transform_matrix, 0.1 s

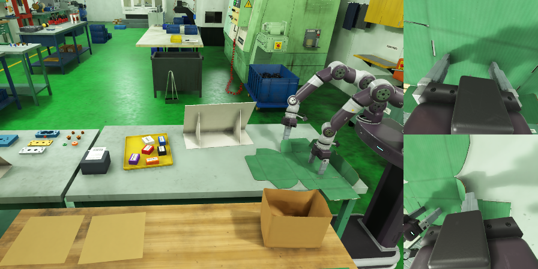R 542 -187 913, 18 34 -92, 10 -94 -33, 0. L 448 41 865, 6 0 -100, 5 -100 0, 94. Base. Camera 1157 1140 1695, -7 -87 -49, -100 7 2
right matrix: 0.979 0.095 0.182 0.542 0.029 -0.941 0.338 -0.187 0.203 -0.326 -0.923 0.913; gripper: 0.000
left matrix: 0.997 0.046 0.061 0.448 0.046 -0.999 0.003 0.041 0.061 0.000 -0.998 0.865; gripper: 0.094
base: 0.000 0.000 0.000

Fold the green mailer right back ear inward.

right matrix: 0.980 0.101 0.171 0.541 0.036 -0.938 0.345 -0.158 0.195 -0.332 -0.923 0.920; gripper: 0.001
left matrix: 0.997 0.037 0.067 0.448 0.038 -0.999 -0.002 0.041 0.067 0.004 -0.998 0.856
